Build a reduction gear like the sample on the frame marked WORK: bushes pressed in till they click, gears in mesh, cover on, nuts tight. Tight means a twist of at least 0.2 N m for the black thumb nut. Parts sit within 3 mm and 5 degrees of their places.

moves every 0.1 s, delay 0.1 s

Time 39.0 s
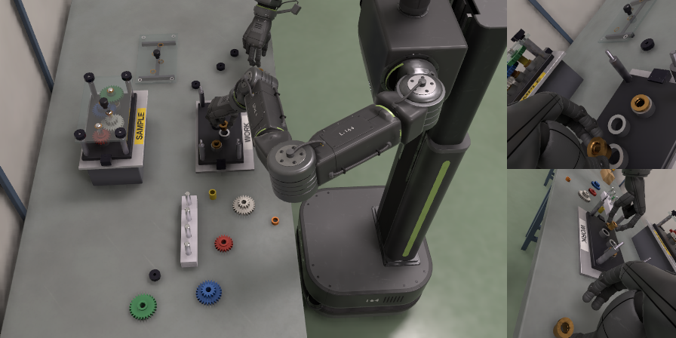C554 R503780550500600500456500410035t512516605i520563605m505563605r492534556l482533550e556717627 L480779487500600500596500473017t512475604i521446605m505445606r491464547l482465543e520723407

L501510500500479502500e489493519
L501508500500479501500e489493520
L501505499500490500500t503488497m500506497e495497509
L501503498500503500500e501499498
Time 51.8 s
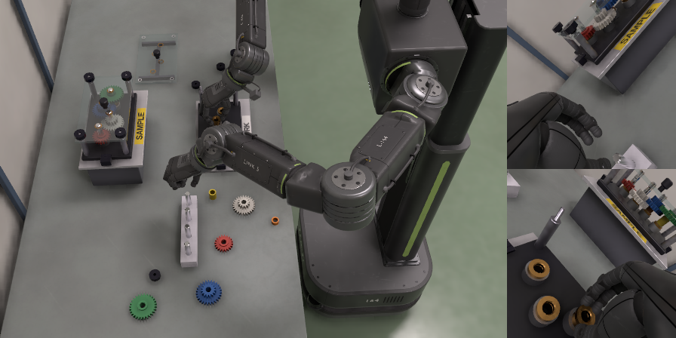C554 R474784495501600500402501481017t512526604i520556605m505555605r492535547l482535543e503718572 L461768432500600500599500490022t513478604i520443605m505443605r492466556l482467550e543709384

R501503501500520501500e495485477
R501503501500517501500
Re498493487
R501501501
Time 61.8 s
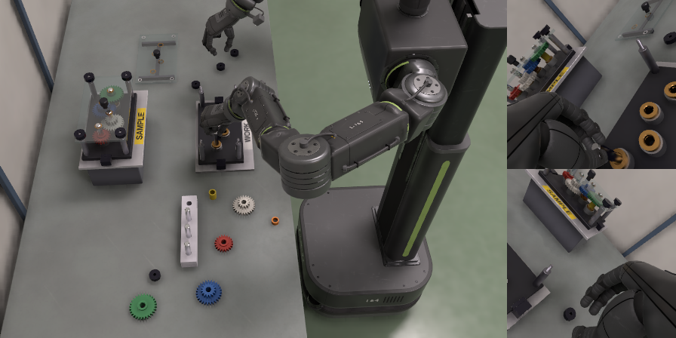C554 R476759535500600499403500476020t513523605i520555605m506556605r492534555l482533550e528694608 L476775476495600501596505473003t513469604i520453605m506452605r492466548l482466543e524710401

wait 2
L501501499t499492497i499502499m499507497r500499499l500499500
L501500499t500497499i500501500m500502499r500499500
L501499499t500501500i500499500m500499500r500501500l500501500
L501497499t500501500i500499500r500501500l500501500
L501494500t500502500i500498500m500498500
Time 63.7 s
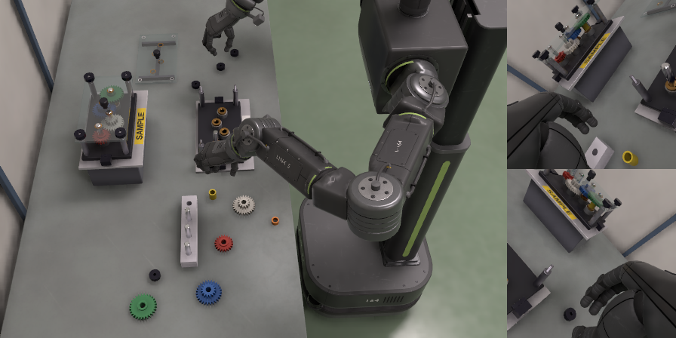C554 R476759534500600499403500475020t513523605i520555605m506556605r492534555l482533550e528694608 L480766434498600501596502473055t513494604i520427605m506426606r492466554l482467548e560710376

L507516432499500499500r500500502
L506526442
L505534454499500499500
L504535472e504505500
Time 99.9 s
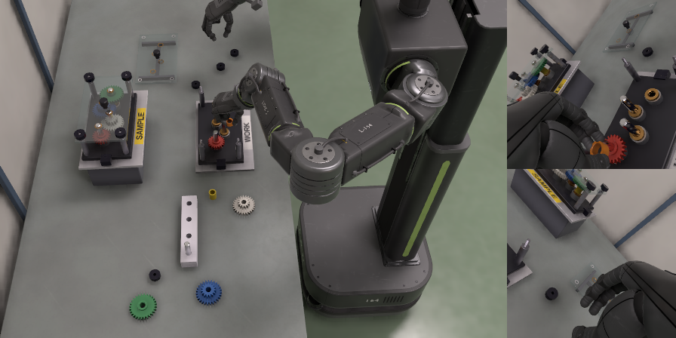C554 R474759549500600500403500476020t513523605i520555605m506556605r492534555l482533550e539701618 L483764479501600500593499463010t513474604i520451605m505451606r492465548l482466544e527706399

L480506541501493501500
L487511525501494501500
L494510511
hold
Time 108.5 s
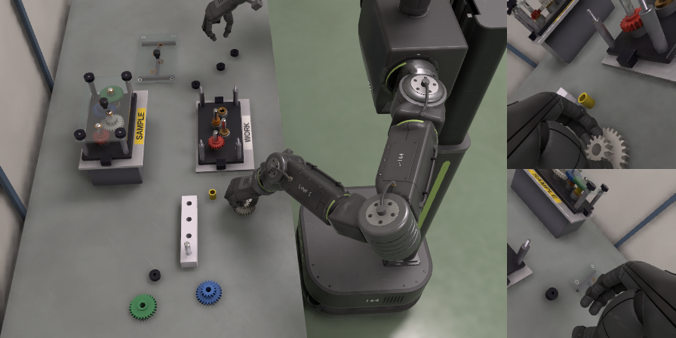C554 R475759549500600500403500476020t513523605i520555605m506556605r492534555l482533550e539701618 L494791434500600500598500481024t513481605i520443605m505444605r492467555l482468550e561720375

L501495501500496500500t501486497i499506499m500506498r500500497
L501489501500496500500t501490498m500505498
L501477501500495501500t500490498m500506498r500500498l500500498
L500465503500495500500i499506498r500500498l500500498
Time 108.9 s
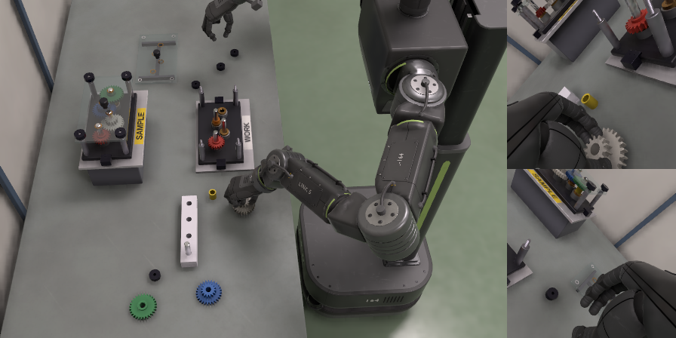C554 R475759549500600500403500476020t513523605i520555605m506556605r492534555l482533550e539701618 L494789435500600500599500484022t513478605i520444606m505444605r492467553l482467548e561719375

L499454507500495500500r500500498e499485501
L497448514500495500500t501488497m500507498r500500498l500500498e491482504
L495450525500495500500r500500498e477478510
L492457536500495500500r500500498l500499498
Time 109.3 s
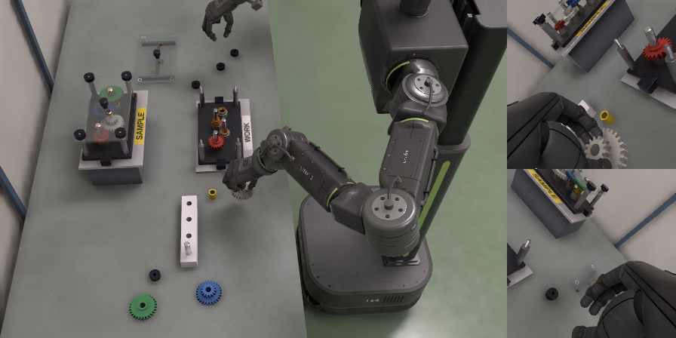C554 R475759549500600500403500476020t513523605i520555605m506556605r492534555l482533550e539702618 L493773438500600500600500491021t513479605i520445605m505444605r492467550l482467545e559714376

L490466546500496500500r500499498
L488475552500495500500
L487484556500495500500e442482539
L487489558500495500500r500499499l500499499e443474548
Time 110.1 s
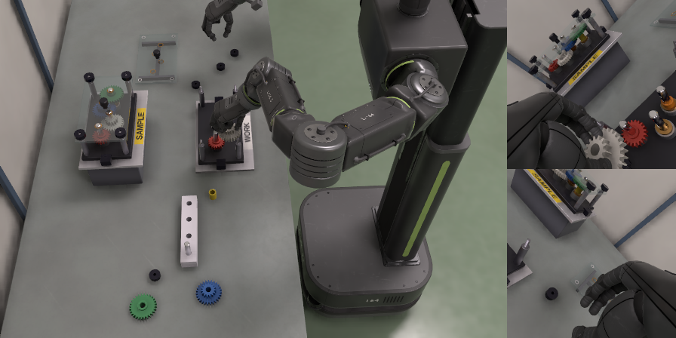C554 R475759549500600500403500476020t513523605i520555605m506556605r492534555l482533550e539701618 L484762471500600500600500502021t513479605i520445605m505444606r492465548l482465543e529698398

L489504545500496501500m500507497r500499499e475485554
L493507531501497501500e483496537
L497506516501498501500
hold
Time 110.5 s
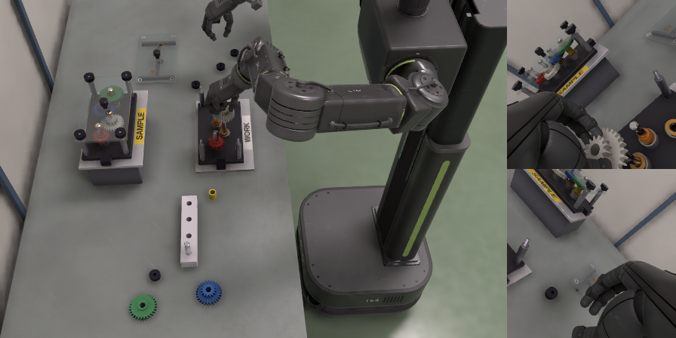C554 R474759550500600499403500476020t513523605i520555605m506556605r492534555l482533550e539701618 L480764486500600499600500506021t513479605i520445605m505445605r492464547l482465543e519691417

hold
hold
L501499500
hold
L501503500500501500500
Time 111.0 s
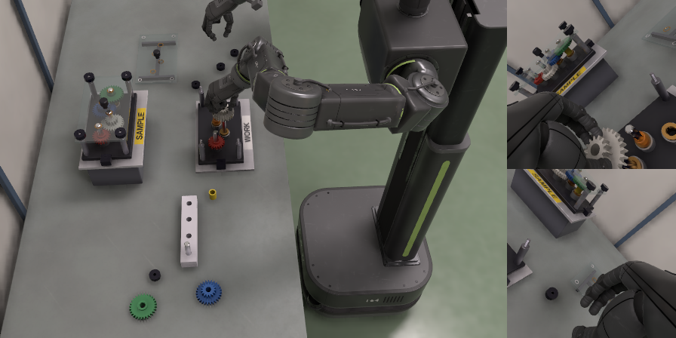C554 R475759549500600499403500476020t513523605i520555605m506556605r492534555l482533550e539701618 L479764487500600500600500507021t513479605i520445605m505445605r492464547l482465543e518691419

L501511501499504500500
L501515501499505500500
L501514500
L501511499
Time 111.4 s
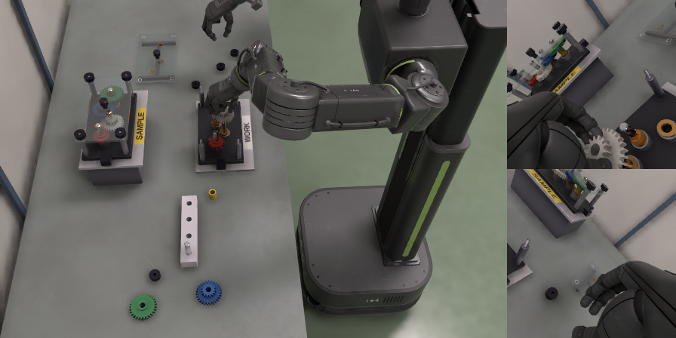C554 R475759549500600499403500476020t513523605i520555605m506556605r492534555l482533550e539701618 L479768488500600499600500503021t513479605i520445605m505445605r492464547l482465543e517693420

L501508499
L502510500
L502515500
L501519499
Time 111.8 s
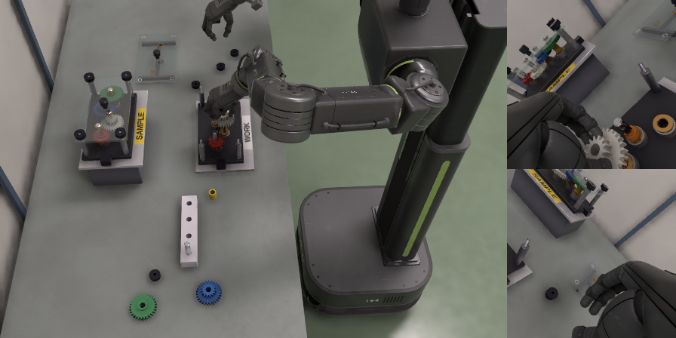C554 R475759549500600499403500476020t513523605i520555605m506556605r492534555l482533550e539701618 L480771488500600499600500502021t513479605i520445605m505445605r492464547l482465543e516695420

L501521499
L501519499
L501514499
L501508499500498500500e497505506
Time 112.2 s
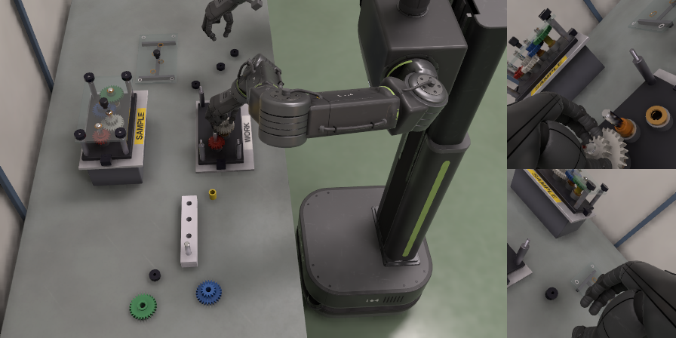C554 R475759549500600499403500476020t513523605i520555605m506556605r492534555l482533550e539701618 L479778488500600499600500502021t513479605i520445605m505445605r492464547l482465543e514701421

L501504499500493501500e497501507
L501502500500489501500
L501501500500487500500e496499513
L501501500500486500500e496494517
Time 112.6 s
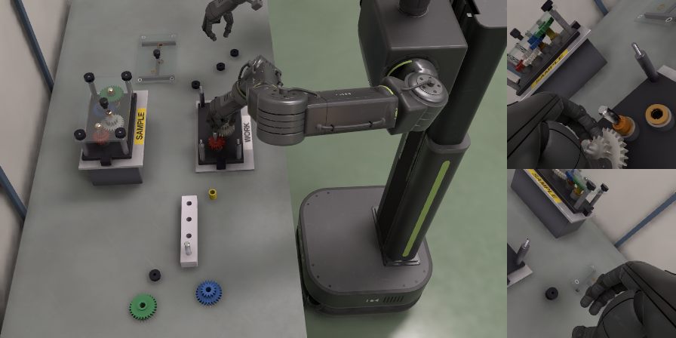C554 R475759549500600499403500476020t513523605i520555605m506556605r492534555l482533550e539701618 L479780488500600499599501510021t513479605i520445605m505445605r492464547l482465543e514701423

L501500499500485500500e497488520
L501502499500488500500e498487520
L501504499500492500500e499490517
L501505499e499494511
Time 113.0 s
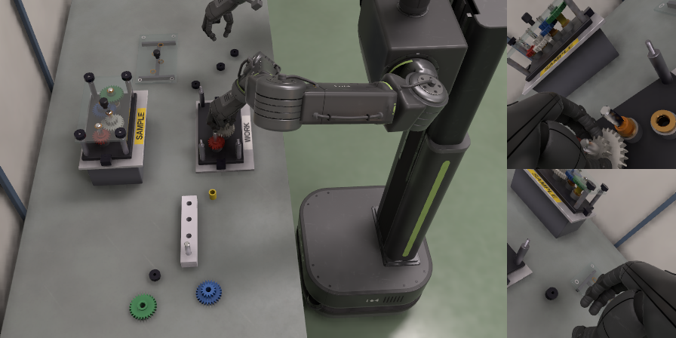C554 R475759549500600499403500476020t513523605i520555605m506556605r492534555l482533550e539701618 L479780488500600499597500525021t513479605i520445605m505444605r492464547l482465543e513698428

Le499498507
hold
hold
L501500499
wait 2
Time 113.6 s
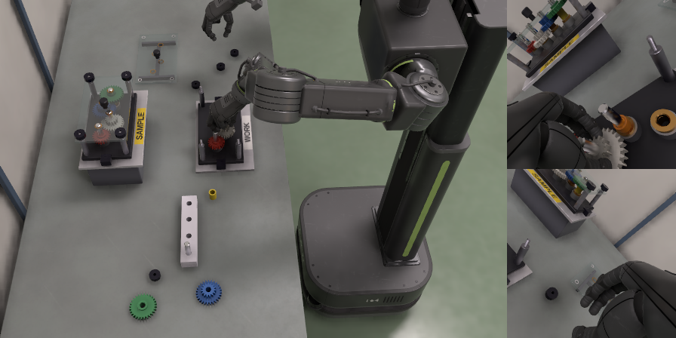C554 R475759549500600499403500475020t513523605i520555605m506556605r492534555l482533550e539701618 L479782488500600499596500527021t513479605i520445605m505445605r492464547l482465543e512696431

hold
hold
L501500498
hold
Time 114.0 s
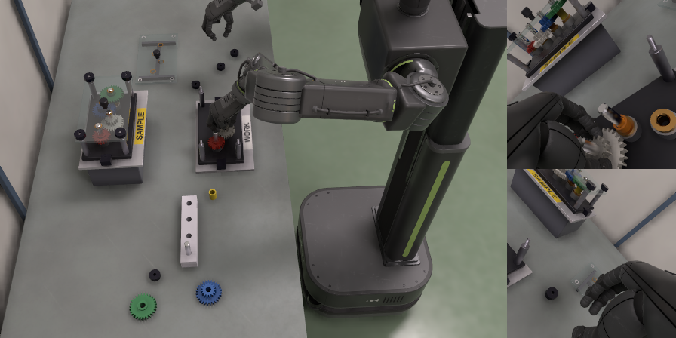C554 R475759549500600499403500476020t513523605i520555605m506556605r492534555l482533550e539701618 L479782487500600499596500527021t513479605i520445605m505445605r492464547l482465543e512696431

hold
hold
L501499499t500491498i499503500m500504499
L501498499t500497500i500501500m500501500
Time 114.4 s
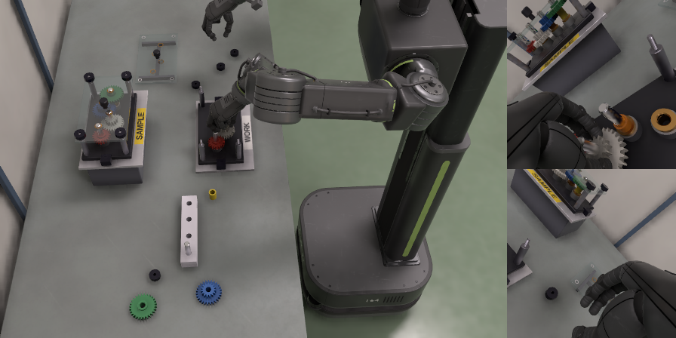C554 R475759549500600499403500476020t513523605i520555605m506556605r492534555l482533550e539701618 L479782487500600499596500527021t513479605i520445605m505444605r492464547l482465543e512696431

L501497499t500501500i500499500m500499500
L501495499t500501500m500499500
L501492499t500502500i500498500m500498500
L501487499t500502500i500498500m500498500
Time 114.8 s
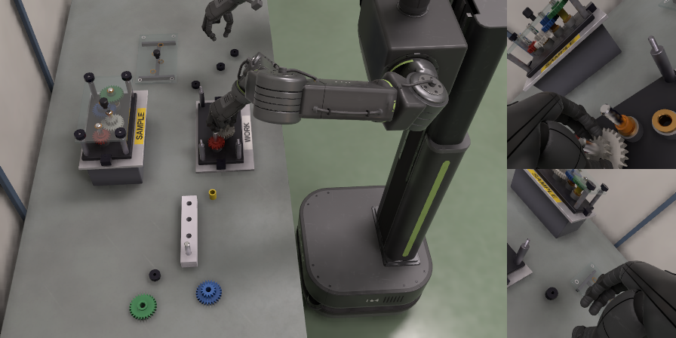C554 R475759549500600499403500475020t513523605i520555605m506556605r492534555l482533550e539701618 L479780487500600499596500527025t513481605i520443605m505443606r492464547l482465543e513696431

L501478497t500506500i500493500m500493500r500500501l500500501
L500470493r500501503l500502502e509482489
L497464479t500503500l501502505e516476476
L494462464r500501505l500501503e522477463
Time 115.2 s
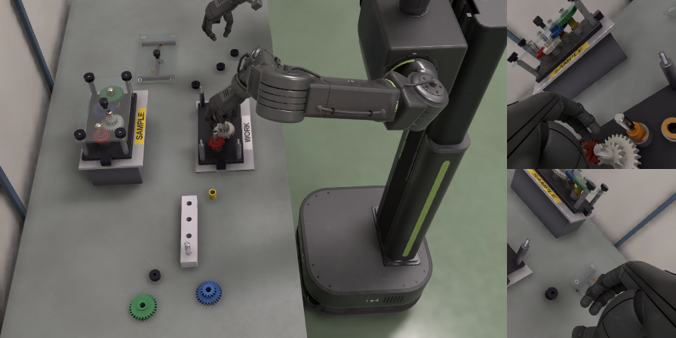C554 R475759549500600499403500475020t513523605i520555605m506556605r492534555l482533550e539701618 L479774486500600499596500527036t513486605i520437605m505437606r492465549l482466544e514693429

L491468448500501500500l500500502e528481450
L489477439r500500503l500500501e530490446
L488486434l500500501e532498445
L488491432r500500502l500500501
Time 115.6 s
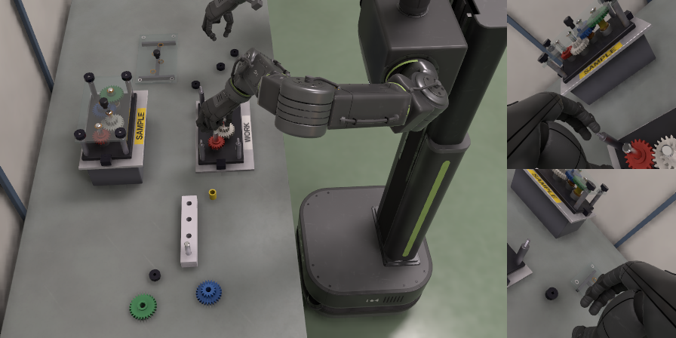C554 R475759549500600499403500475020t513523605i520555605m506556605r492534555l482533550e539701618 L476763467500600499597500526037t513486605i520436605m505436606r492465553l482467548e525686410

L488494432500500500500l500500501e534517446
L488496432r500501502l501501502e535527446
L488499431e536534449
L488500431500501500500e536535456
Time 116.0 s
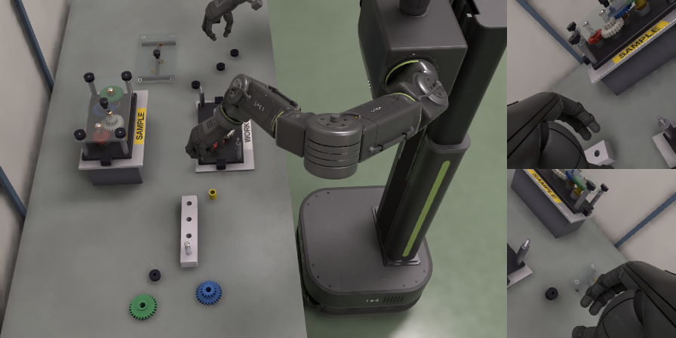C554 R475759549500600499403500475020t513523605i520555605m506556605r492534555l482533550e539701618 L472762447500600500597500526037t513486605i520436605m505436606r492466555l482467549e534690397

L488501431
L488501431
L488503431
L488504432
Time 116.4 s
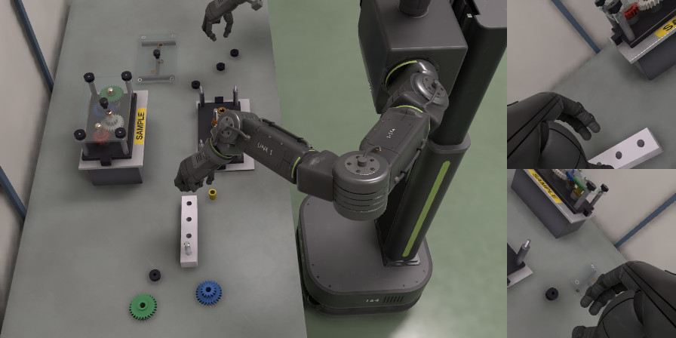C554 R475759549500600499403500475020t513523605i520555605m506556605r492534555l482533550e539701618 L468762424501600500597499525037t513486605i520436605m505436606r492466555l482468550e546700383

L488506435500500501500
L490509441
L492513455
L495514471
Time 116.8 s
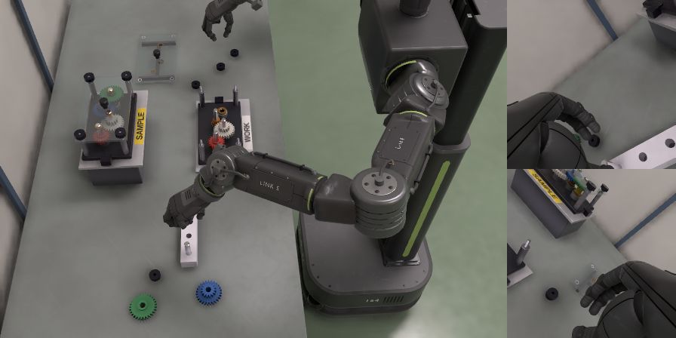C554 R475759549500600500403500475020t513523605i520555605m506556605r492534555l482533550e539701618 L464765403500600501597499525037t513486605i520436605m505436606r492466555l482468550e554705378

L498511486
hold
hold
hold
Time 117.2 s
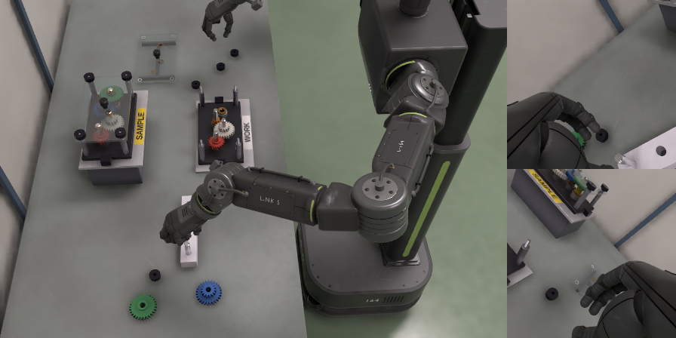C554 R475759549500600500403500476020t513523605i520555605m506556605r492534555l482533550e539701618 L463768398500600500597500525037t513486605i520436605m505436606r492466555l482468550e555707378

hold
hold
hold
L501499502
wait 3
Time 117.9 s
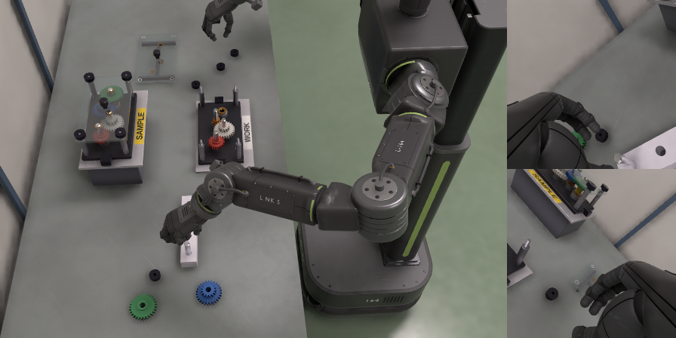C554 R475759549500600500403500476020t513523605i520555605m506556605r492534555l482533550e539701618 L463768398500600500597500525037t513486605i520436605m505436606r492466555l482468550e555707378

hold
L502509501t499494500i500506500m500506500
L502519501
L502526501t500494500m500506500
L501526501500501500500t500495499m500503499
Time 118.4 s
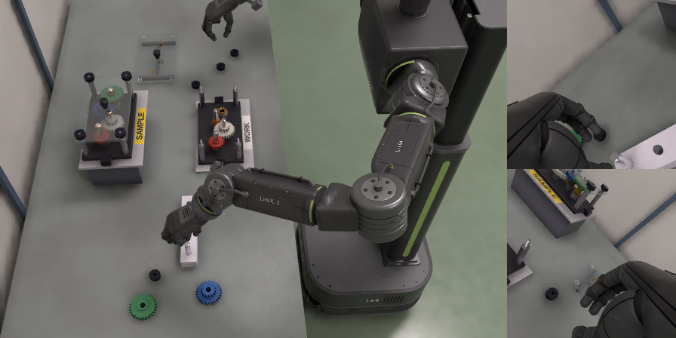C554 R475759549500600500403500476020t513523605i520555605m506556605r492534555l482533550e539701618 L463772398500600500597500525027t512481605i520441605m505441606r492466555l482468550e554709378

L501522501t501491498i499505499m500505498r500500498l500499499
L501516500t500499500i500501500m500501500r499500500l500499500
L501509500l500500501
Lr500500501
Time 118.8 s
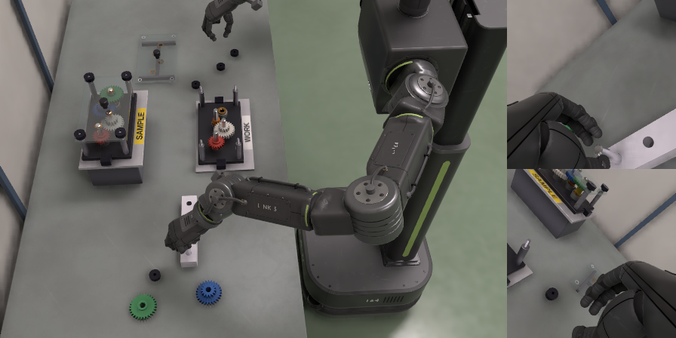C554 R475759549500600500403500476020t513523605i520555605m506556605r492534555l482533550e539701618 L463779398500600500597500524018t513475604i520444605m505444605r492466555l482467549e553711378

Lt500502500i500499500
hold
hold
L501499500500501500500t500495500i500505500m500505500
L501499499500502500500
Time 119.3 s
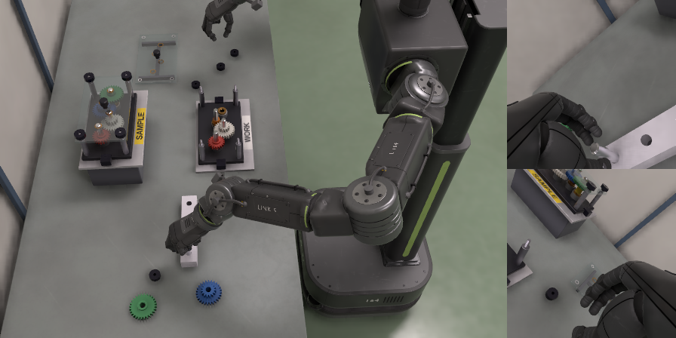C554 R475759549500600500403500476020t513523605i520555605m506556605r492534555l482533550e539701618 L463780399500600500597500524022t513478604i520443605m505443605r492466555l482467550e553711378

L501499499500503500500t500495500i500505500m500506500
L501499500500503500500t500495500i500505500m500506500
L502499500500503500500t500496500i500505500m500506500
L501499501500503501500t500496500i500505500m500506500
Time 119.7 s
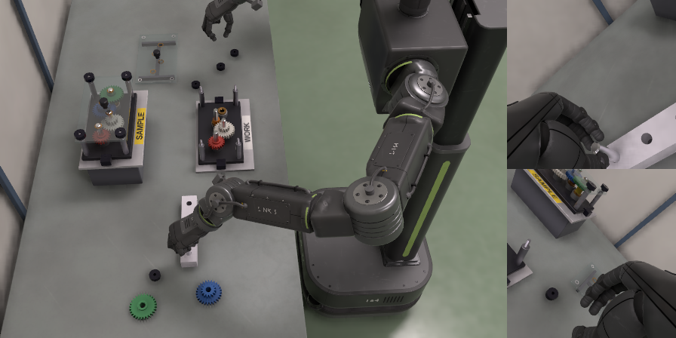C554 R475759549500600500403500476020t513523605i520555605m506556605r492534555l482533550e539701618 L463780398500600500598500521009t513472605i520449605m505451606r492466555l482467550e553711378

L501499501500504501500i500506500m500506500
L501499501t500498499i500502499m500502499
L501496500500503500500t500493498i499502499m500502498r500500499l500500499
L501490500t501488496i498503498m500504497r500500498l500500498
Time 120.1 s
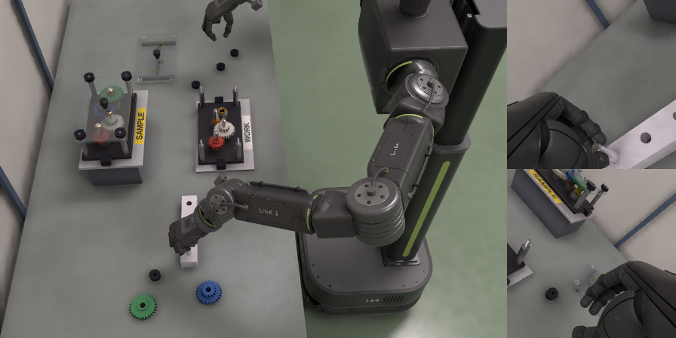C554 R475759549500600500403500476020t513523605i520555605m506556605r492534555l482533550e539701618 L463780398500600500599500517006t513472605i521453605m505454606r492466555l482467550e554711378

L501476501500502500500t501486495i498505498m500505497r500500497l501500498
L502464504499503500500m500506497l501500498
L504454514500505500500t501488496i499507498r500500498l501500498
L505449526500506500500m499507497r500500498e502485501
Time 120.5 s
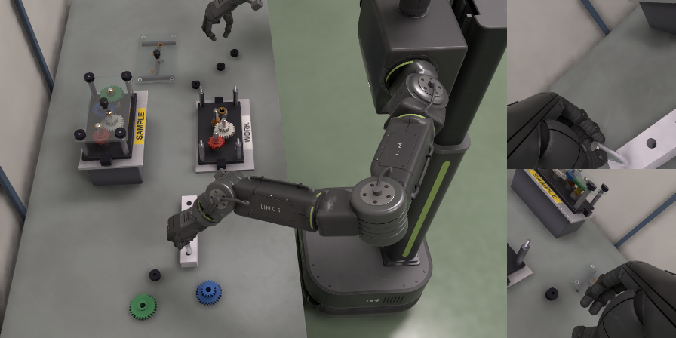C554 R475759549500600500403500476020t513523605i520555605m506556605r492534555l482533550e539701618 L463772399500600500599500514004t513469604i520452606m506453606r492467553l483467548e555710377

L507454541500507500500r500500498l500500498e497481504
L508463553500507500500
L510474561500507499500r500500498l500500498
L510482565500507499500
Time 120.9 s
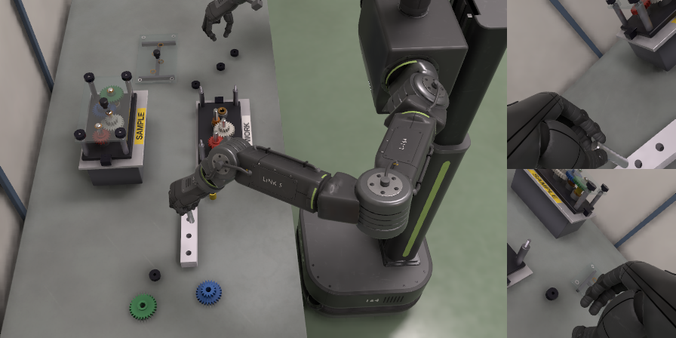C554 R475759549500600500403500476020t513523605i520555605m506556605r492534555l482533550e539701618 L465758412499600500600501507003t513469604i521452606m505455605r492467551l482467546e556705378

L511488566500507500500
L511492567500507500500i498507497m500504498r500499498l500499498e473484519
L511494567501507500500
L511495568501507500500
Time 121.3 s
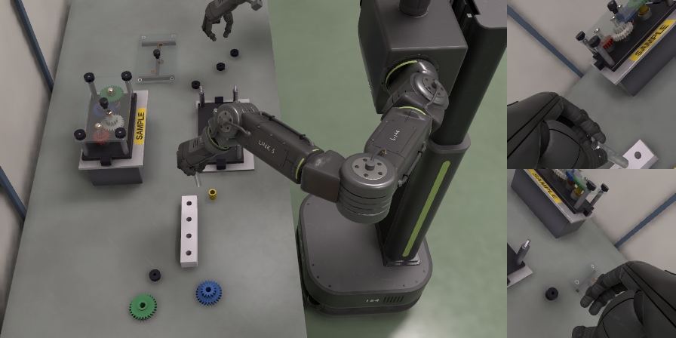C554 R475759549500600500403500476020t513523605i520555605m506556605r492534555l482533550e539701618 L468754434500600499600500499003t513469604i520452606m505455605r492466549l482467544e548700382

L511497568501507500500
L512498568500507500500t500489496i498508497r499499499l500499500e466487532
L511499567500507500500e465487537
L511500567500507500500e466488540
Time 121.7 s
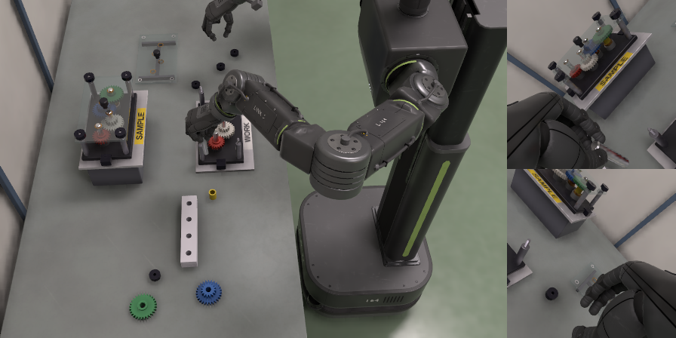C554 R475759549500600500403500476020t513523605i520555605m506556605r492534555l482533550e539701618 L471753457500600499600500491003t513469604i520452606m505455605r492465548l482466543e538696391

L511500567501507500500e467491542
L511501567501507500500e468494545
L512502567501507500500e469497548
L512504567501507500500e471499551
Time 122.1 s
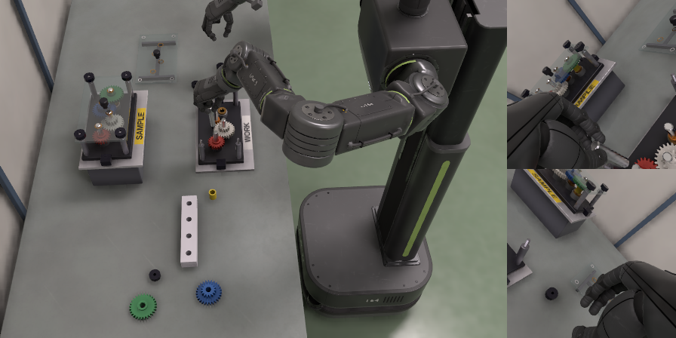C554 R475759549500600500403500476020t513523605i520555605m506556605r492534555l482533550e539701618 L474754482500600499598500482003t513469604i520452606m505455605r491465547l482465543e524691409

L511507564501507500500e474501551
L510509559501507500500e478504549
L508512544501506500500e484506537
L506514529501505501500
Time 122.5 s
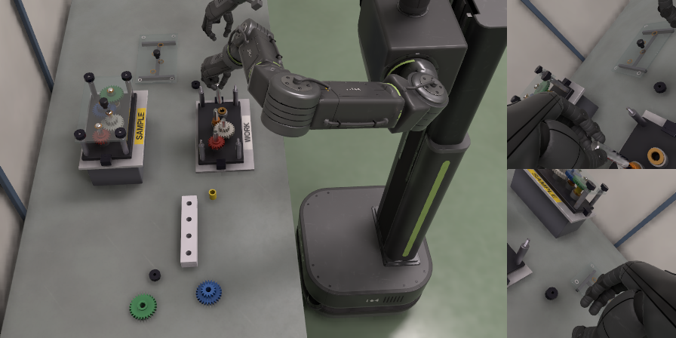C554 R475759549500600500403500476020t513523605i520555605m506556605r492534555l482533550e539701618 L476756500500600499597499476003t513469604i520452606m505455605r491465547l482465543e517691421

L504510514
hold
hold
hold
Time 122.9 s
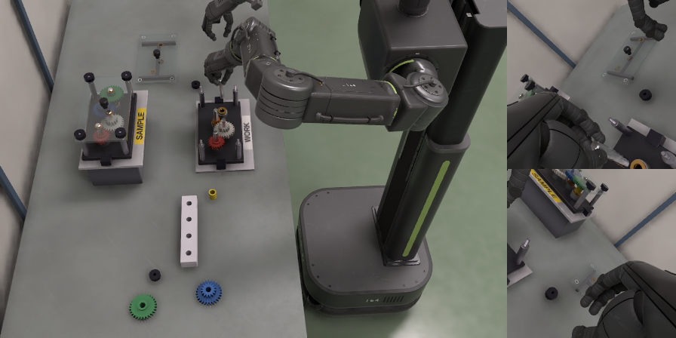C554 R475759549500600499403500476020t513523605i520555605m506556605r492534555l482533550e539701618 L477759506500600500596500473003t513469604i520452606m505455605r491465547l482465543e514693427

hold
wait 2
L501499497
hold
hold
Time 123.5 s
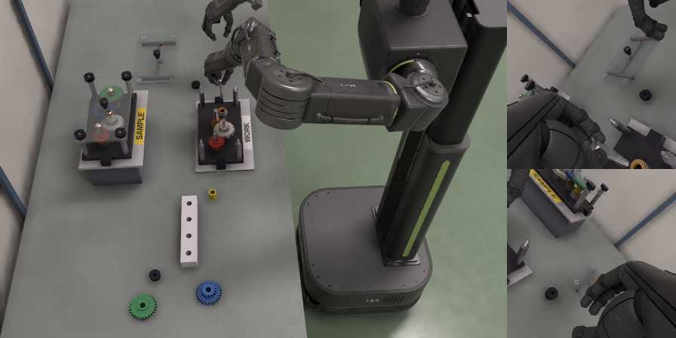C554 R475759549500600499403500476020t513523605i520555605m506556605r492534555l482533550e539701618 L477759505500600500596501473003t513469604i520452606m505455605r491465547l482465543e514693427

Li498509497m500503499r500499499l500499499
hold
hold
L503512498500500504500
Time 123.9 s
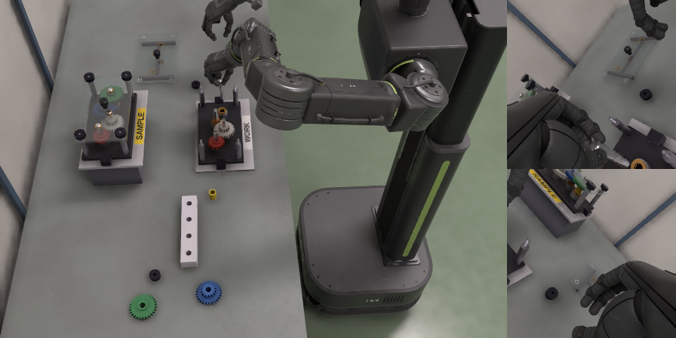C554 R475759549500600499403500476020t513523605i520555605m506556605r492534555l482533550e539701618 L477759505500600500596501473003t513469604i520452606m505455605r491464547l481464542e514693427

L504525498500500508500
L504530499
L503526499500500505500
L502518499
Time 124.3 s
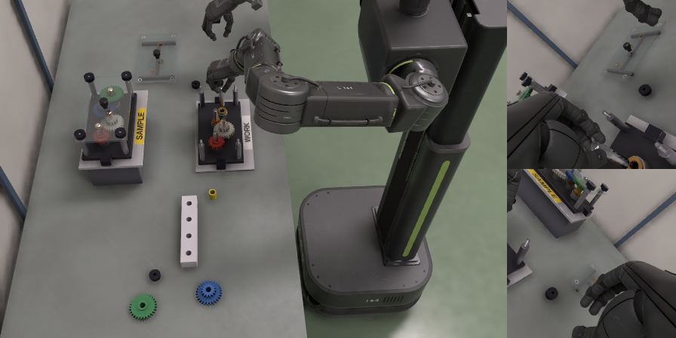C554 R475759549500600499403500476020t513523605i520555605m506556605r492534555l482533550e539701618 L477767505493600500596507473003t512469604i520452606m505455606r491464547l481464542e513697427

L502513499
L502508499
L501507499
L501507499
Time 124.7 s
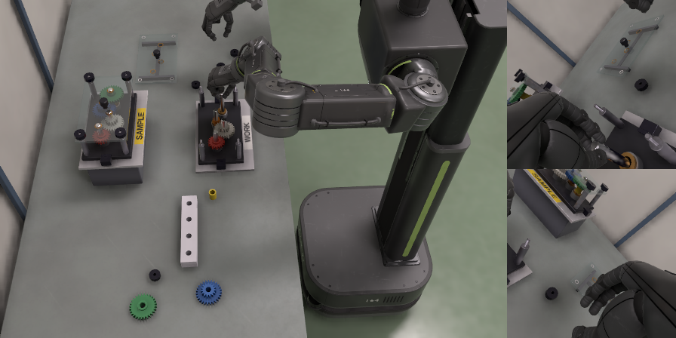C554 R475759549500600499403500476020t513523605i520555605m506556605r492534555l482533550e539701618 L478771505492600500596508473003t512469604i520452606m505455606r491464547l481464542e512701428

L501509499e499503503
L501511499
L501511499
hold
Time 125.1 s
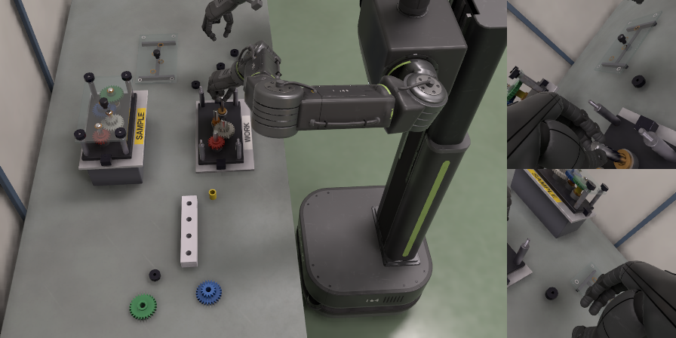C554 R475759549500600499403500476020t513523605i520555605m506556605r492534555l482533550e539701618 L478775505492600500596508473003t512469604i520452606m505455606r491464547l481464542e512702429

hold
L501501499
hold
hold
hold
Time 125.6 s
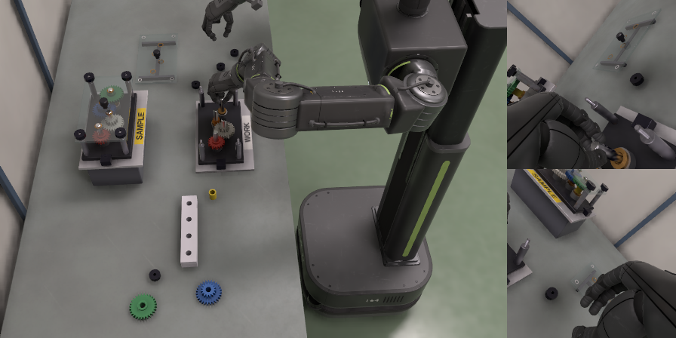C554 R475759549500600499403500476020t513523605i520555605m506556605r492534555l482533550e539701618 L478776505492600500596508473003t512469604i520452606m505455606r491464547l481464542e511703429

Rt500498500i500503500m500502500 L501499499t500493498i499507498
Rt500496500i500505500m500505500 L501498499t500497499i500502499m500501499
Rt500496500 L501497499t500501500i500499500m500499500
R501499497500499500500m500503500 L501495499t500501500i499498500m500498500
R501496489500495500500 L502492499t500502500i499498500m500498500
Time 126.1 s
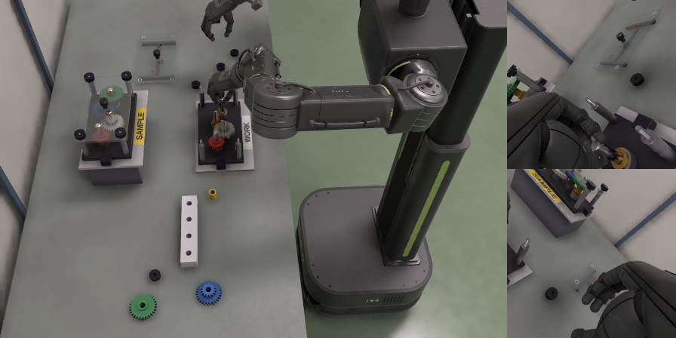C554 R474759549500600499403500475028t513519605i520560605m506560605r492534555l482533550e539701618 L478775505492600500596508473006t512471604i521450606m505454606r491464547l481464542e511703429

R501494478500491500500 L502488498t500502500i499498500m500497500
R501495461501488500500 L501483491500497500500t500506500i500494500m500493500r500501501l500501501
R500498447501486500500 L500480480500494499500t500511500i500490500m500487500r500503503l501503502
R500501435500486500500e458485461 L500482463500492499500t500515500i500486500m500484500r500500504l500501503e511488471
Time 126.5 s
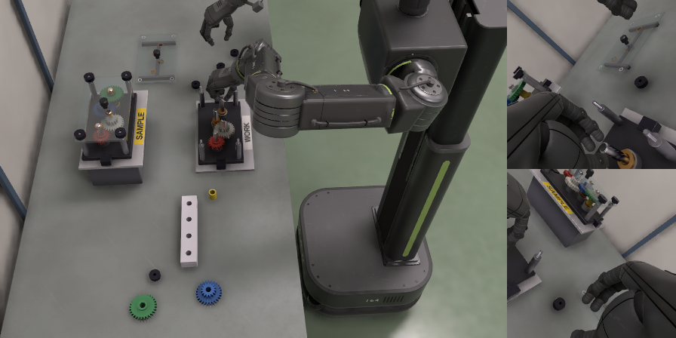C554 R475758542500600500406500466029t513519605i520560605m506560605r492534555l482533550e535700615 L478772504492600499596508474014t512474604i520447606m505449606r491465547l481465543e512701428

R500504429500486500500e456487455 L499487447501491499500t500515500i500486500m500485500r500501504l501501505e517489459
R500505427499486500500e456490449 L499492437501490499500t500509500r500499504
R501506426499485500500e459494447 L500496433501490499500i500496499r500501504l500500503
R501506426499485500500e462498445 L500499432500490498500r500500504
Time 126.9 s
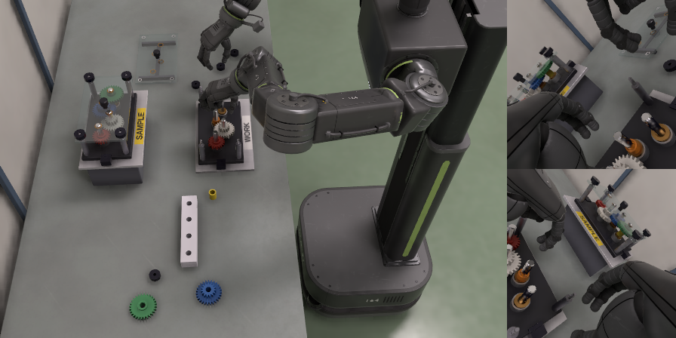C554 R474759519501600501413501451029t513519605i520560605m506560605r492534555l482533550e521695601 L477767487493600500599507484044t512489604i520432606m505433606r492466552l482467548e517698416

R501507426499485501500e465502442 L500501432500490498500r500500502l500500501
R500508427499486501500e469505440 L499502432500490499500r500500502
R500509427499486501500e473508439 L499503432500490499500r500500501
R500509427499486501500e478508439 L499503433499490499500l500500501
